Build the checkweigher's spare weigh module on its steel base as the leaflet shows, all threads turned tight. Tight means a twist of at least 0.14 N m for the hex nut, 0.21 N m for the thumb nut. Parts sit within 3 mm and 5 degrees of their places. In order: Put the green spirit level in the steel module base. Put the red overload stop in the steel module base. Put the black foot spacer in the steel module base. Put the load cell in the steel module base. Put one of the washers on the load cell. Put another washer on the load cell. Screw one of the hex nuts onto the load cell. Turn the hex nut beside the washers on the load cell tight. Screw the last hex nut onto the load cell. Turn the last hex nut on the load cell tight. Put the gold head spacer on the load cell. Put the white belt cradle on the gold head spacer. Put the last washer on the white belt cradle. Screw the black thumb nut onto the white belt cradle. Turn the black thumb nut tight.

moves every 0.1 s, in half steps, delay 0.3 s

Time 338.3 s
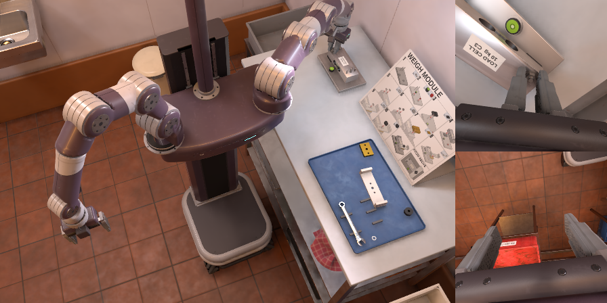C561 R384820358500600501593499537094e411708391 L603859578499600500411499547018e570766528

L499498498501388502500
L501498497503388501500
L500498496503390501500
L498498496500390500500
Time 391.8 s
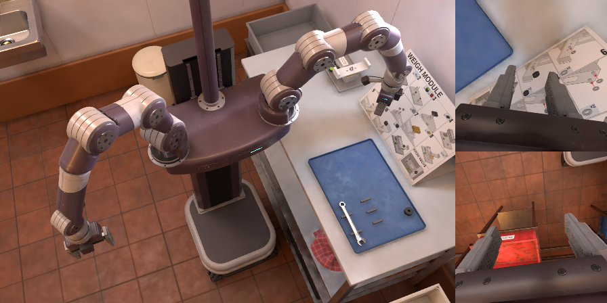C561 R389820347500600501593499537094e415708380 L633840479500600501538499592045e594728466

L520522387498474501500
L521520389500476500500
L521520389499476498500
L523522388499476498500
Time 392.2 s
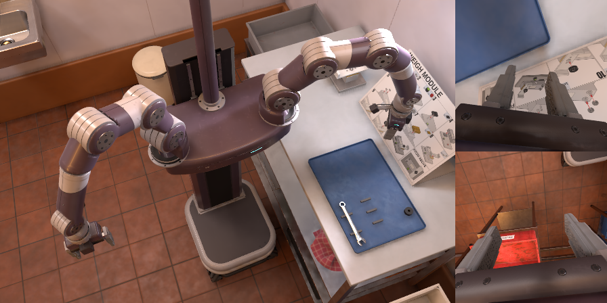C561 R389820347500600501593499537094e415708380 L638845455499600501521499598045e598732451

L522522386497474499500
L522522386497474499500
L521522389499476498500
L523522388499476498500
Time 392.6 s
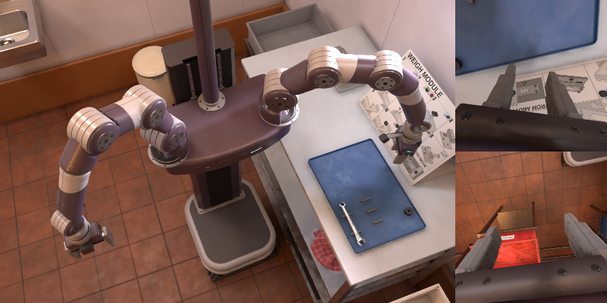C561 R389820347500600501593499537094e415708380 L642850432499600501504499600045e600739437

L521522389499476498500
L520530396497476499500
L517540409497480499500
L510544444497488499500
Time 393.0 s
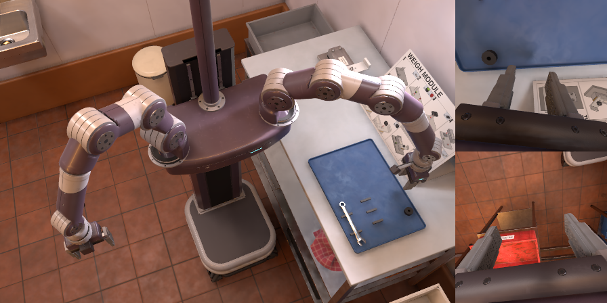C561 R389820347500600501593499537094e415708380 L647854408499600501485499599045e601750423

L504542476
L501526497
hold
L498500501
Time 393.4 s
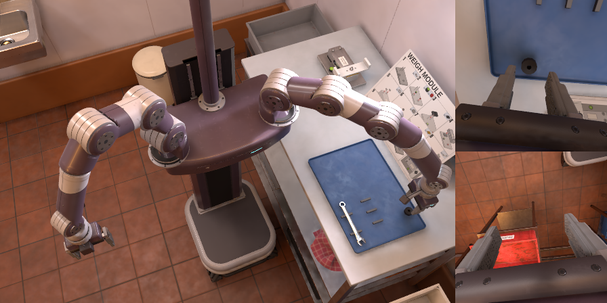C561 R389820346500600501593499537094e415708380 L650862392499600501474499597045e601763416

hold
hold
hold
L499498503
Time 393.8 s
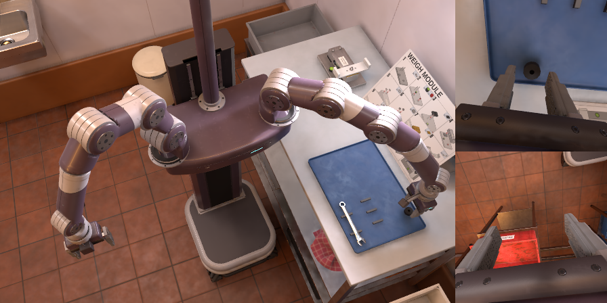C561 R389820347500600501593499537094e415708380 L650865392499600500474500597045e601765416

L500498504
hold
hold
hold
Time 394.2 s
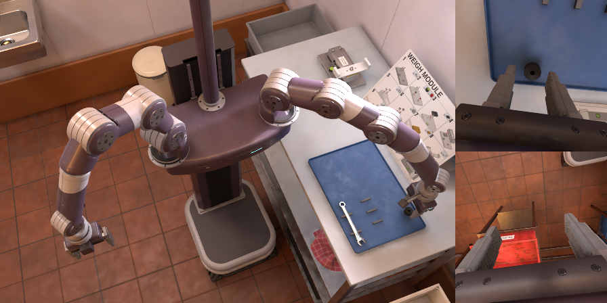C561 R389820347500600501593499537094e415708380 L650865392500600500474500597045e601764417

L502512504500496500500
L504526507500494500500
L504534509500494500500
L504536507
L502528504
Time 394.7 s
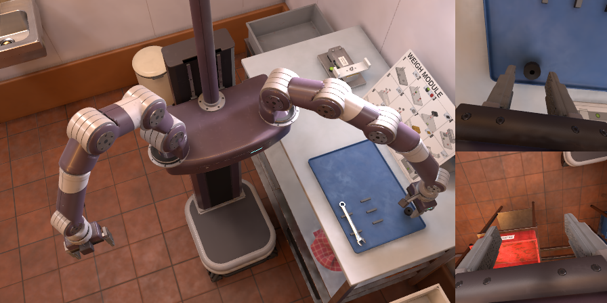C561 R389820347500600501593499537094e415708380 L650867393499600500472500596045e602768417

L500520500
L498508501
L498502501
hold
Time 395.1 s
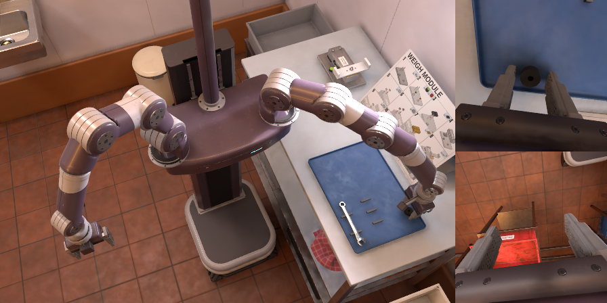C561 R389820347500600501593499537094e415708380 L651873394499600500471500596045e602775417

L499498503499500498460
L499498503499500498460
L500498500500500500466
L498498501
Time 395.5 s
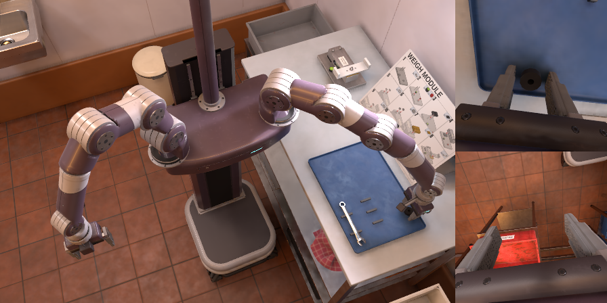C561 R389820347500600501593499537094e415708380 L651874393499600500471500596045e602775417

hold
hold
L497480508500498500500
L496464520500496500500
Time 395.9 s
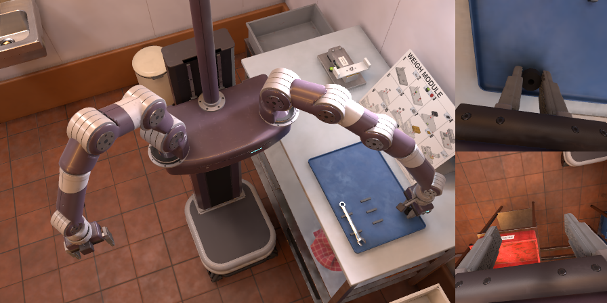C561 R389820347500600501593499537094e415708380 L651874394500600500471500596028e602775417

L487456551500490500500
L478460582500486500500
L475464602500482500500
L473468607501482502500
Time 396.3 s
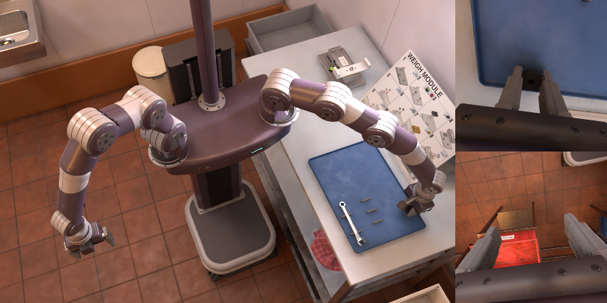C561 R389820347500600501593499537094e415708380 L651870396500600500469500595028e602766420

L474468609502482504500
L475470608503482501500
L473470607503480501500
L473470607501480502500
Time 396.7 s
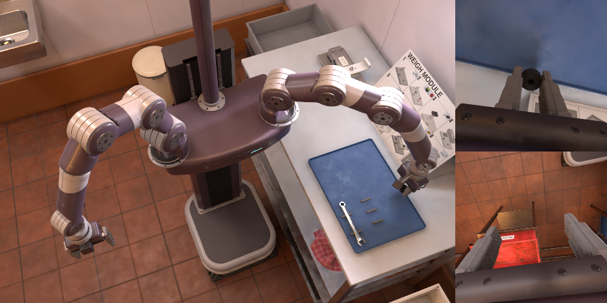C561 R389820347500600501593499537094e415708380 L646863417501600499457501590028e603751432

L474470609501482502500
L475470608501482502500
L474470609503480501500
L475470608503480501500
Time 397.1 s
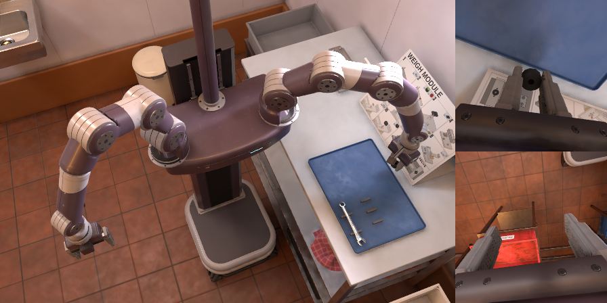C561 R389820347500600501593499537094e415708380 L641857439500600499445501583028e601742446

L475470608501482502500
L475470608501482502500
L475470608503480501500
L475472608503480501500
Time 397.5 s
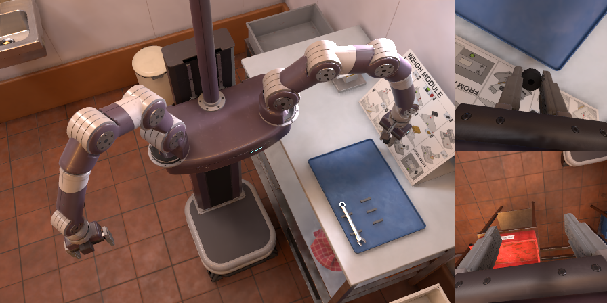C561 R389820347500600501593499537094e415708380 L636851462500600499434501575028e598735460

L475472608501482502500
L475470608501482502500
L475470608503482501500
L475470608503480501500
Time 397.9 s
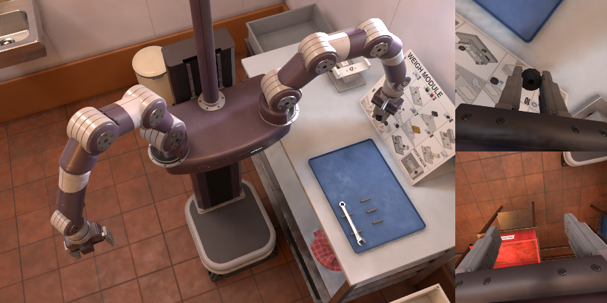C561 R389820347500600501593499537094e415708380 L631845484500600499424501565028e593731473

L477472607500480500500
L477470607500480500500
L475470608501482502500
L475470608503482501500
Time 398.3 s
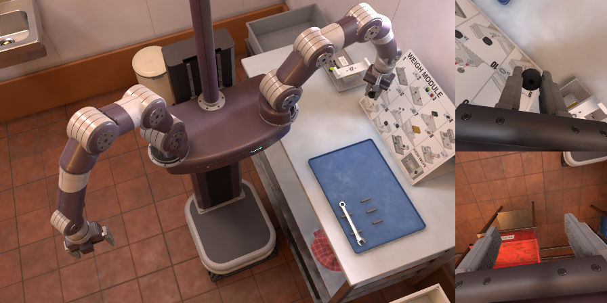C561 R389820347500600501593499537094e415708380 L626839507500600500416500554028e587729486

L477472607503482501500
L478478605503482501500
L479500593500484500500
L484526575502486499500
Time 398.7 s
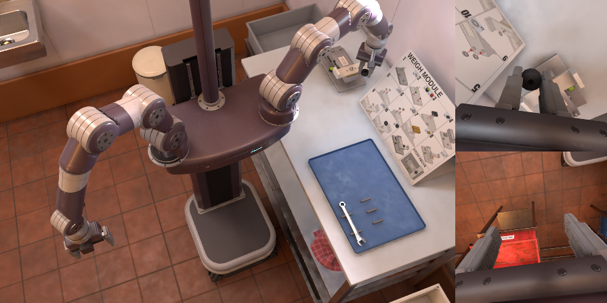C561 R389820347500600501593499537094e415708380 L622833529500600499410500543028e582731496

L491542545
L497542517503496501500
L500524500
L500508496
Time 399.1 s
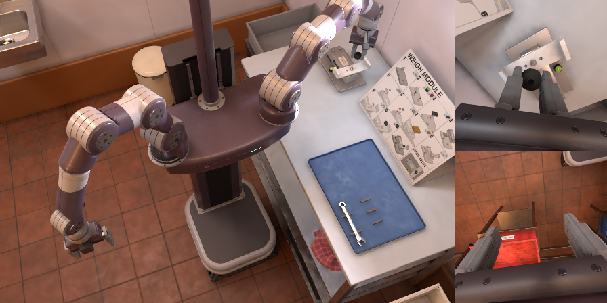C561 R388820347500600501593499537094e415708380 L618835547500600499405500532028e580739505

hold
hold
hold
hold
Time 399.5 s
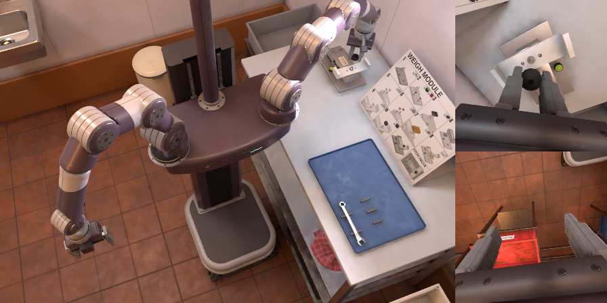C561 R389820347500600501593499537094e415708380 L618839548500600500405500531028e580742506

hold
L500498496
hold
hold
hold
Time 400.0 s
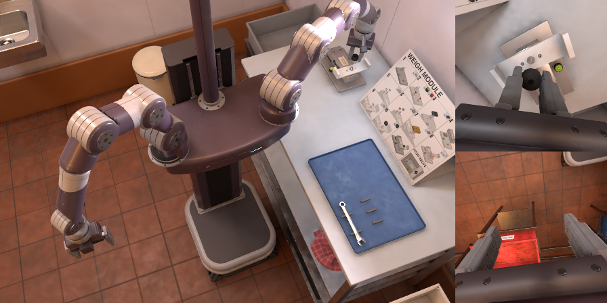C561 R389820347500600501593499537094e415708380 L618839548500600500405500531028e580742506

L500516500
L499534498
L499542498
L499538498
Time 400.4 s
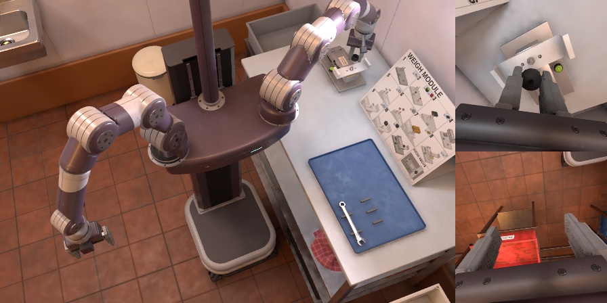C561 R388820347500600501593499537094e415708380 L618840548500600500405500532028e581743506

L499530498
L499520498
L499512498
L499512498
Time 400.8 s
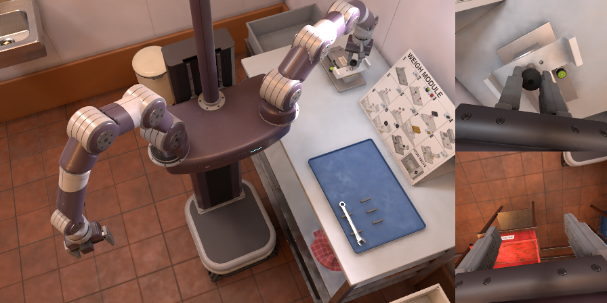C561 R389820347500600501593499537094e415708380 L618849548499600500405500532028e582749507

L499512498
L499512498
L499514498
L500506500500500500500
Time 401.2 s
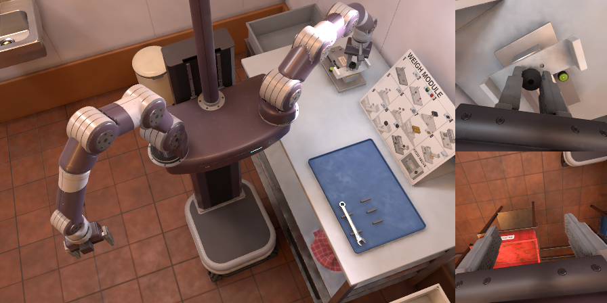C561 R388820347500600501593499537094e415708380 L618851548500600500405500532028e582751507

L500500500
hold
L500500500500508500500
L500500500500546500500
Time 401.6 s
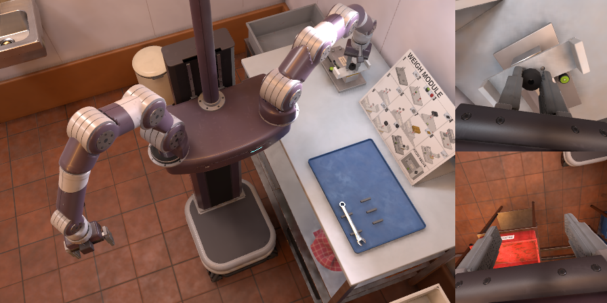C561 R389820347500600501593499537094e415708380 L618853547500600500405500532028e582752507

L500500500500586500500
L500500500499608498500
L500500500499610498500
L500500500499612498500
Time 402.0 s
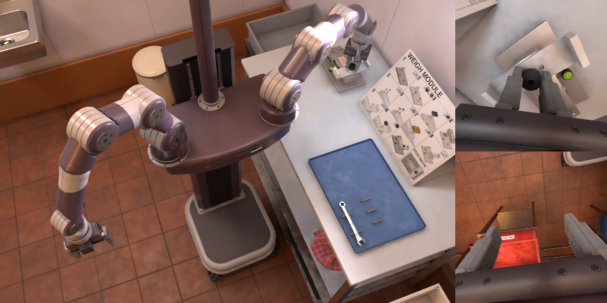C561 R388820347500600501593499537094e415708380 L618853547500600500420500559028e582752507

L500500500499612498500
L500500500499612498500
L500500500499610498500
L500500500499610498500
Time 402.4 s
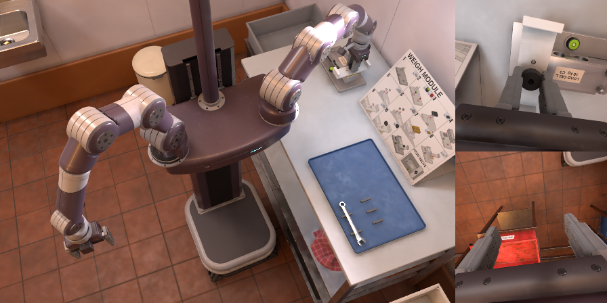C561 R388820347500600501593499537094e415708380 L618853548499600500488500599027e582752507

L500500500497612499500
L500500500497612499500
L500500500497612499500
L500500500497612499500
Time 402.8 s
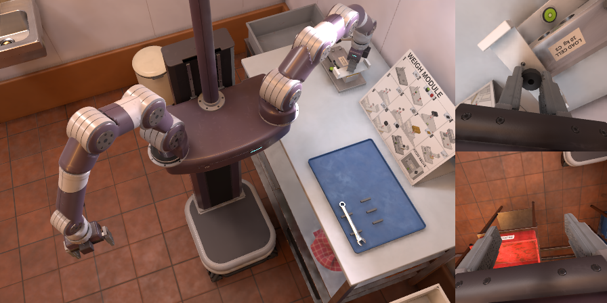C561 R388820347500600501593499537094e415708380 L618853548500600501563500578027e582752507

L500500500500612500500
L500500500500610500500
L500500500500604500500
L500500500500566500500
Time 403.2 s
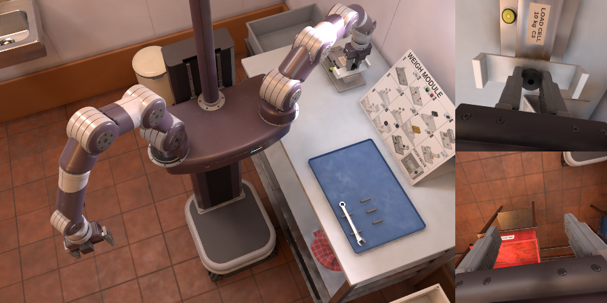C561 R388820347500600501593499537094e415708380 L618853548500600500600500507027e582752508

L499500498500526500500
hold
hold
L500500500500500500511
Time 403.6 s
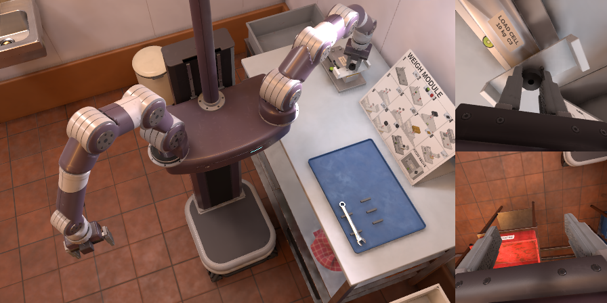C561 R388820347500600501593499537094e415708380 L618853548500600500591500459027e582752508

hold
hold
L499498498
L499496498500492500500
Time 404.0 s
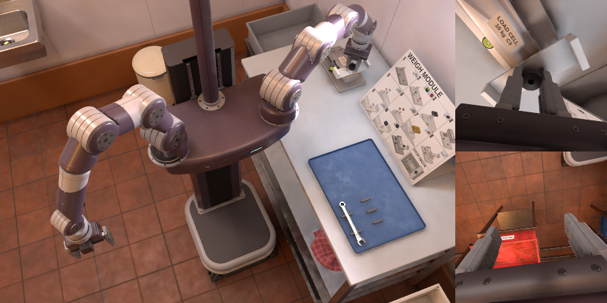C561 R388820347500600501593499537094e415708380 L618853548500600500591500459038e582752508

L499496498500456500500
L499496498500418500500
L501498497501398502500
L501498497501396502500
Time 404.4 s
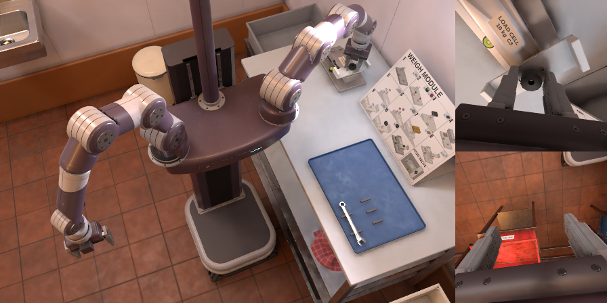C561 R389820347500600501593499537094e415708380 L618853548500600500596500470038e582752508

L499498498501394502500
L499498498501394502500
L499498498501394502500
L499498498502396499500
